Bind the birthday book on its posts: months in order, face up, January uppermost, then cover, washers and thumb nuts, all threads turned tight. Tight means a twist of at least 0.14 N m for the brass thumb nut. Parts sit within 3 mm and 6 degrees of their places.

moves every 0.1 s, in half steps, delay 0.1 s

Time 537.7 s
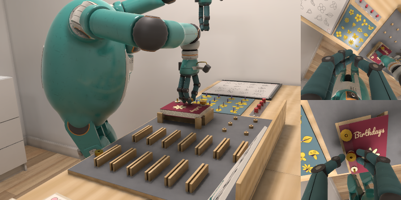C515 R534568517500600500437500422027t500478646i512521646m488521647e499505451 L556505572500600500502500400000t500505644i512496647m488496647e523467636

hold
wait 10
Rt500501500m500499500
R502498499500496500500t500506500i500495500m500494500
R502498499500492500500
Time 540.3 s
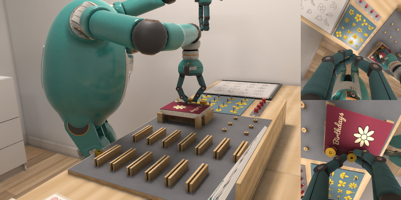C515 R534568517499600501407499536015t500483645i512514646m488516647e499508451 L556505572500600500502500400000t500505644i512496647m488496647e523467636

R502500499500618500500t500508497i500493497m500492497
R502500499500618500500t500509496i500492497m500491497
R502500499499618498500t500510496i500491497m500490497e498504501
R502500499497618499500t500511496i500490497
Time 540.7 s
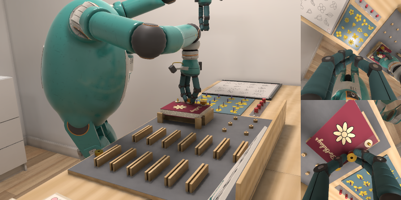C515 R534568517500600501469499595015t500483645i512514646m488516646e498511451 L556505572500600500502500400000t500505644i512496647m488496647e523467636

R503498496500618500500
R503500496500620500500
R503500496497620499500
R503500496497618499500
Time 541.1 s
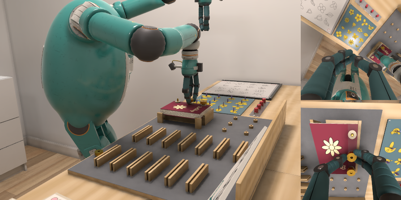C515 R534568517499600501555500584014t500483645i512514646m488515646e497512451 L556505572500600500502500400000t500505644i512496647m488496647e523467636

R503500496499620498500
R502500495499620498500
R500500496497618499500
R501500497498618501500
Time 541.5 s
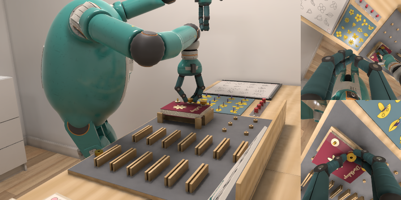C515 R533568517500600501600500509014t500483645i512513646m488515646e497516452 L556505572500600500502500400000t500505644i512496647m488496647e523467636

R501500497498620501500
R501500497497618499500e498510501
R499500498499618498500
R499500498499618498500
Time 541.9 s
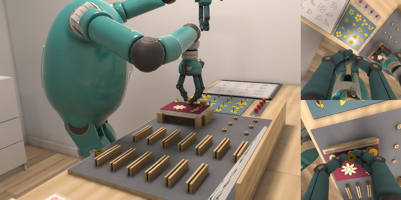C515 R534568517500600500569501428014t500483645i512513646m488515646e497519453 L556505572500600500502500400000t500505644i512496647m488496647e523467636

R499500498498620501500
R499500498498610501500
R499500498500568500500
R498500501500524500500t500509496i500494497m500494497
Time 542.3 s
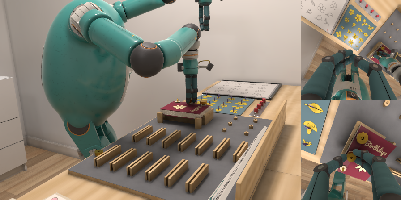C515 R534568517500600500489500401014t500483645i512513646m488515646e496524455 L556505572500600500502500400000t500505644i512496647m488496647e523467636

R498500501500500500500t500503499i500498499m500498499
R498500501500484500500t500499500i500501500m500501500
R497500499500448500500t500498500i500502500m500502500
R497500499500412500500t500497500i500503500m500504500
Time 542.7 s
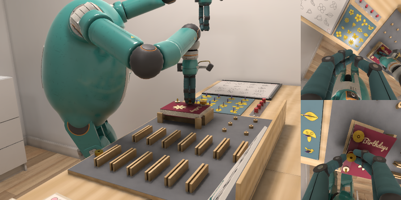C515 R534568517500600500484500401016t500482646i512514646m488515646e496524455 L556505572500600500502500400000t500505644i512496647m488496647e523467636

R499500498501392502500t500496500i500504500m500505500
R501498497501384502500t500496500i500506500m500505500
R501498497500382500500m500503500
R499500498500382500500t500500499i500503500
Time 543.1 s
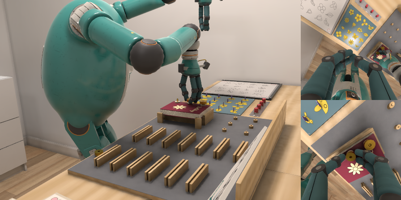C515 R534568517499600500556501417025t500477646i512518646m488520646e496520453 L556505572500600500502500400000t500505644i512496647m488496647e523467636

R500500500501382502500t500501500
R502500499501384502500
R501500497501382502500
R501500497500382500500
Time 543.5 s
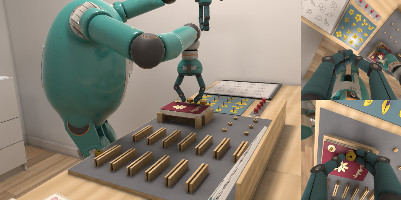C515 R534568517499600500600501492027t500477646i512521647m488521646e497516452 L556505572500600500502500400000t500505644i512496647m488496647e523467636

R502500499502382499500
R503500501501382502500
R503500501501382502500
R501500502501382502500
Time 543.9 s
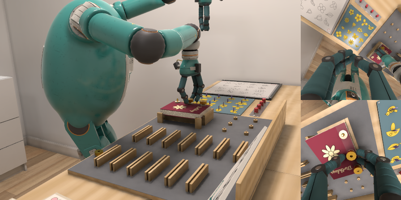C515 R534568516500600500568500573027t500477646i512521647m488522646e497513452 L556505572500600500502500400000t500505644i512496647m488496647e523467636

R500500500500384500500
R500500500500382500500
R501500502501382502500
R501500502501382502500
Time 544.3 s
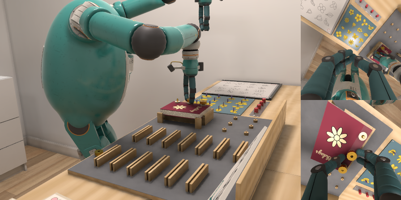C515 R534568517500600500486500599027t500477646i512521647m488522646e498511451 L556505572500600500502500400000t500505644i512496647m488496647e523467636

R501500502500382500500
R500500500500384500500
R500500500501382502500
R499500503501382502500
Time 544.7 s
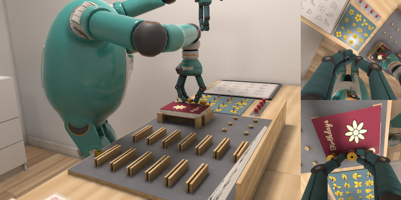C515 R534568517500600500414500552027t500477646i512521647m488522646e499508452 L556505572500600500502500400000t500505644i512496647m488496647e523467636

R499498503503382501500
R498500501501382502500
R497500499500382500500
R498500501502390499500
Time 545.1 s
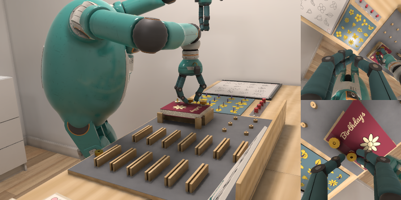C515 R534568517499600500406499465027t500477646i512521647m488522646e499506451 L556505572500600500502500400000t500505644i512496647m488496647e523467636

R500500500500432500500
R500500500500476500500
hold
hold
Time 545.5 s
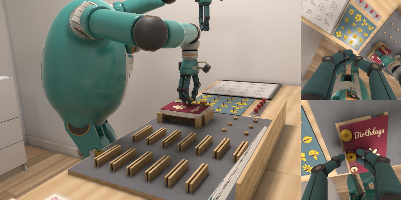C515 R534568517500600500437500423027t500477646i512521647m488522646e499505451 L556505572500600500502500400000t500505644i512496647m488496647e523467636

hold
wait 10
R500500500500498500500t500501500i500499500m500499500
R499500498500494500500t500506500i500495500m500495500
R501502497500492500500
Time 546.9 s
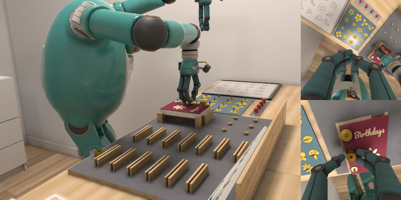C515 R534568517500600500437500422027t500478646i512521647m488521646e499505451 L556505572500600500502500400000t500505644i512496647m488496647e523467636

R501502497500500500500t500506500i500495500m500495500
R500502500500508500500t500500499i500495500m500495500
R500500500500510500500t500499499i500495500m500499500
R500500500500518500500i500495500
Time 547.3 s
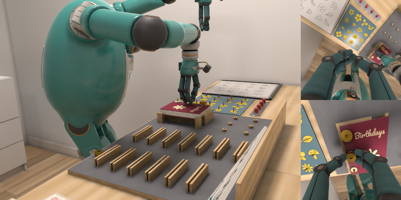C515 R534568517500600500436500423018t500481646i512515647m488517647e499505451 L556505572500600500502500400000t500505644i512496647m488496647e523467636

R500500500500552500500t500502500i500499500m500498500e503496501
R500500500500588500500t500507498i500498498m500494498
R503500501500606500500t500511497i500494497m500492497
R502500499500614500500
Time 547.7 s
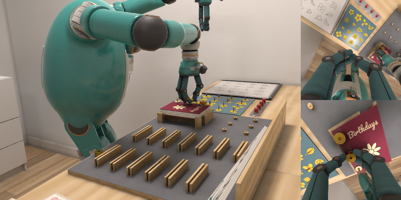C515 R534568517500600500413500452017t500481646i512513647m488516647e499505451 L556506572500600500502500400000t500505644i512496647m488496647e524467636

R502500499497618499500i500493498m500492498
R502498499497618499500
R502498499500618500500t500509497i500492497m500491497
R502500499500618500500t500510496i500490496m500489496
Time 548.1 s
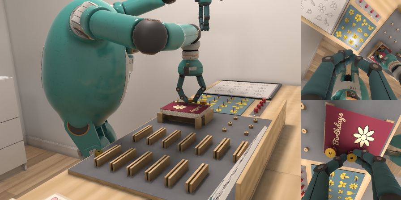C515 R534568517500600500407500536015t500483645i512513647m488516647e499508451 L556505572500600500502500400000t500505644i512496647m488496647e523467636

R502500499499618498500t500511496m500488496
R502500499499618498500i500489496
R503500496499618498500
R503500496499618498500m500489496
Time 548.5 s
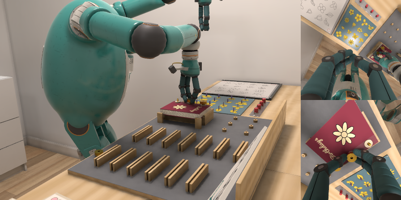C515 R534568517499600500470499595014t500484645i512513646m488516647e498510451 L556505572500600500502500400000t500505644i512496647m488496647e523467636

R503500496499620498500
R505500496497618499500e498506501
R505498496497618499500
R503500496499618498500
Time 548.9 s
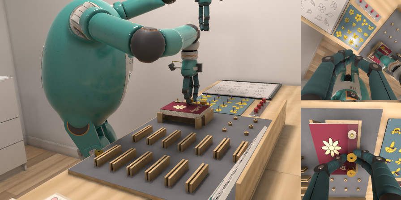C515 R533568517499600500555500583014t500484645i512513646m488515647e497513451 L556505572500600500502500400000t500505644i512496647m488496647e523467636

R503502496500618500500
R502500495498618501500
R502500495497620499500
R500500496497620499500
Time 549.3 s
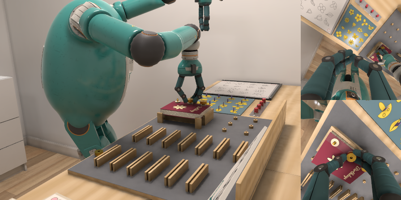C515 R534568517499600501600501510014t500483646i512513646m488515647e497516452 L556505572500600500502500400000t500505644i512496647m488496647e523467636

R500500496497618499500
R500500496499618498500
R498500496499618498500t500513495i500492497e496512502
R499500498498618501500
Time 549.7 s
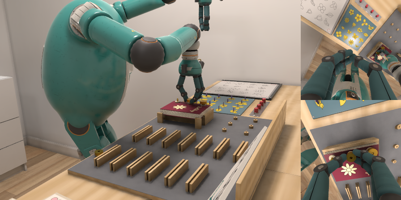C515 R534568517500600501569500428014t500482646i512512646m488514647e496520453 L556505572500600500502500400000t500505644i512496647m488496647e523467636

R499500498498618501500
R499500498500608500500
R497500499500568500500
Rt500510496i500494497m500493497
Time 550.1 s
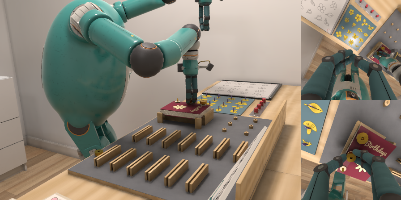C515 R534568517500600501490501401014t500483646i512512646m488514647e496524454 L556505572500600500502500400000t500505644i512496647m488496647e523467636

R498500501498498501500t500503499i500498499m500498499
R498500501500484500500t500499500i500501500m500501500
R497500499500448500500t500498500i500502500m500502500
R496500497500410500500t500497500i500503500m500503500
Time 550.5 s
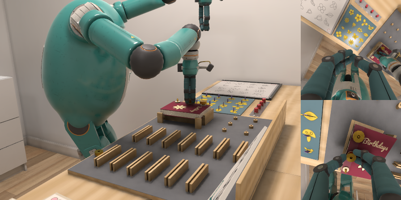C515 R534569517500600501489500401017t500481646i512514646m488515647e496524454 L556505572500600500502500400000t500505644i512496647m488496647e523467636

R499500498500390500500t500496500i500504500m500505500
R499500498501384502500t500496499i500507500m500505500
R499498498501384502500t500498499i500505500
R501498497500382500500t500500499
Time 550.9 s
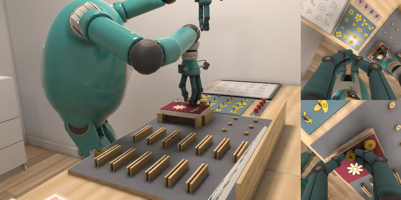C515 R533568517499600500566501425027t500476646i512519647m488520647e496519453 L556505572500600500502500400000t500505644i512496647m488496647e523467636

R502500499500382500500t500501500
R502500499501382502500
R502500499501384502500
R502500499501384502500
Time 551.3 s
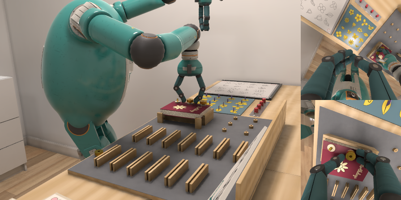C515 R534568516500600500600500493028t500477645i512521647m488521647e497516452 L556505572500600500502500400000t500505644i512496647m488496647e523467636

R500500500503382501500
R502500499503382501500
R502500499500382500500
R503500501500382500500
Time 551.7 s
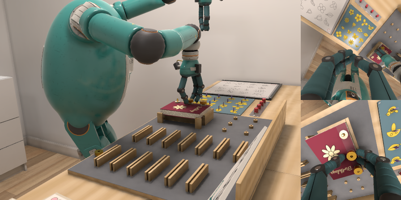C515 R534568516499600500568500573027t500477645i512521647m488521647e497513451 L556505572500600500502500400000t500505644i512496647m488496647e523467636

R501500502500382500500
R501500502500384500500
R500500500501382502500
R500500500501382502500
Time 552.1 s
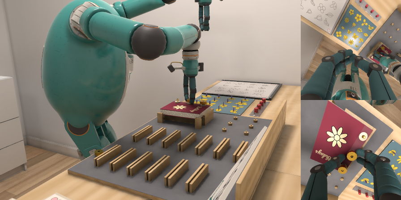C515 R534568517500600500486500599027t500477645i512521647m488521647e498511451 L556505572500600500502500400000t500505644i512496647m488496647e523467636

R501500502500382500500
R499500503500382500500
R499500503501382502500
R498500501501382502500
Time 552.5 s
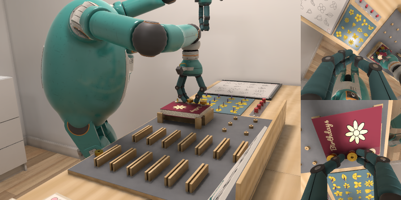C515 R534568517500600500414500551027t500477645i512521647m488521647e499508451 L556505572500600500502500400000t500505644i512496647m488496647e523467636

R500498500501382502500
R498500501500382500500
R498500501502384499500
R498500501503392501500
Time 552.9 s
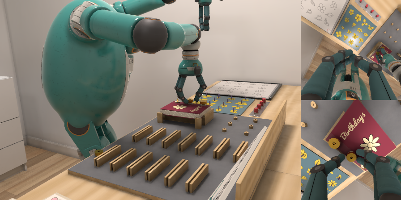C515 R534568517500600500407500464027t500477645i512521647m488521647e499506451 L556505572500600500502500400000t500505644i512496647m488496647e523467636

R500500500500432500500
R500500500500476500500
R500500500
hold
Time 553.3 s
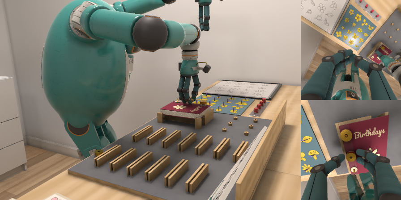C515 R534568517500600500437500422027t500477645i512521647m488521647e499505451 L556505572500600500502500400000t500505644i512496647m488496647e523467636

hold
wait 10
Ri500499500m500499500
R500500500500494500500t500504500i500495500m500495500
R502500499500492500500e503492501
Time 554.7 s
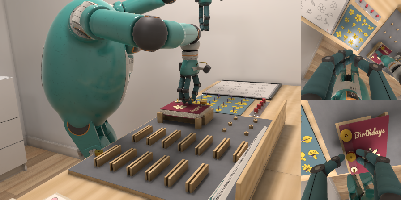C515 R534568517500600501437500422027t500477645i512521647m488521647e499505451 L556505572500600500502500400000t500505644i512496647m488496647e523467636

R502500499500498500500t500505500i500495500m500495500
R500500500500506500500t500505500i500495500m500495500
R500500500500512500500t500499500i500495500m500499500
R500500500500518500500t500499500i500495500
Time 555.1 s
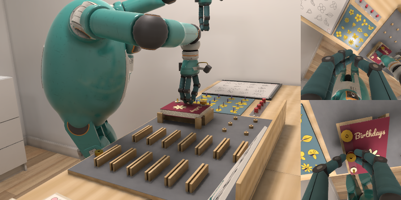C515 R534568517500600500438500422018t500481646i512515647m488517647e499504451 L556505572500600500502500400000t500505644i512496647m488496647e523467636

R500500500500552500500t500504499i500499499m500496499
R500500500499588498500t500509498i500496498m500492498
R503502501499608498500t500511496i500494497m500491497
R502500499500614500500
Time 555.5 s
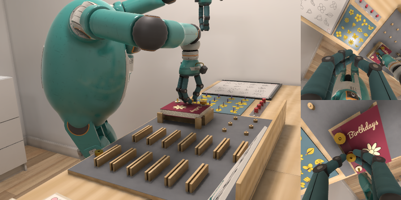C515 R534568517500600500413500451016t500482646i512513646m488516647e499505451 L556505572500600500502500400000t500505644i512496647m488496647e523467636

R502500499500618500500t500510496i500492497m500491496
R502500499498618501500m500490496
R502500499497618499500t500510496i500491497m500489496
R504500498499618498500t500512496i500490496m500488496
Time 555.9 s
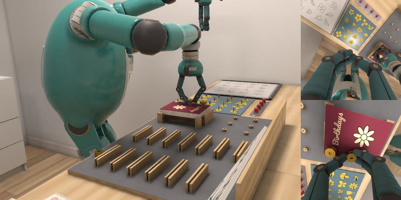C515 R534569517499600500407499536014t500483645i512513646m488516647e499508451 L556505572500600500502500400000t500505644i512496647m488496647e523467636

R504500498499618498500
R504500498499618498500
R503500496499618498500e497504499
R505500496499618498500
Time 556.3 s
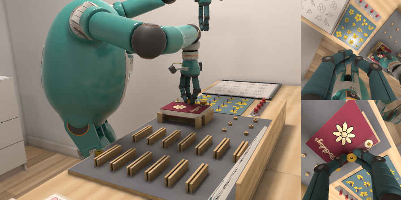C515 R534569517499600500470500595014t500484645i512513646m488516647e498511451 L556505572500600500502500400000t500505644i512496647m488496647e523467636

R505500496499618498500
R505500496499620498500
R505500496497620499500
R505500496497620499500
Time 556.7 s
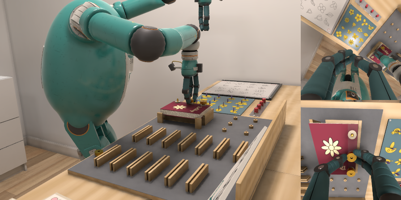C515 R533569517500600501564500577014t500484645i512513646m488515647e497513452 L556505572500600500502500400000t500505644i512496647m488496647e523467636

R504500494499618498500
R504500494499618498500
R502500495497620499500
R502500495497618499500
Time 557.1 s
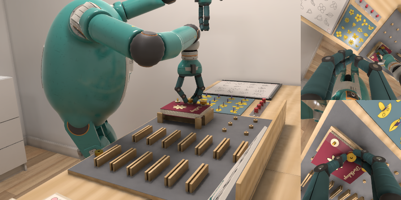C515 R534569517500600501600500509014t500483646i512513646m488515647e497516452 L556505572500600500502500400000t500505644i512496647m488496647e523467636

R502502495498618501500e496510502
R500502496500618500500
R500500496497618499500
R500500496497618499500
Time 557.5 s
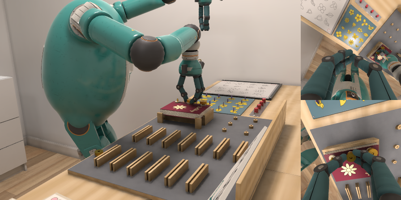C515 R534569517500600501569501428014t500482646i512512646m488514647e496519453 L556505572500600500502500400000t500505644i512496647m488496647e523467636

R499500498497618499500
R499500498498610501500t500514494i500492497m500491496
R499500498500570500500
Rt500510496i500494498m500493497
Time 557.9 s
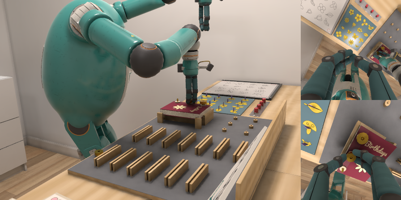C515 R534569517499600501483500401014t500483646i512512646m488514647e495525455 L556505572500600500502500400000t500505644i512496647m488496647e523467636

R499500498500498500500t500503499i500498499m500497499
R499500498500484500500t500499500i500501500m500501500
R499500498500450500500t500498500i500502500m500502500
R497500499500414500500t500497500i500503500m500504500
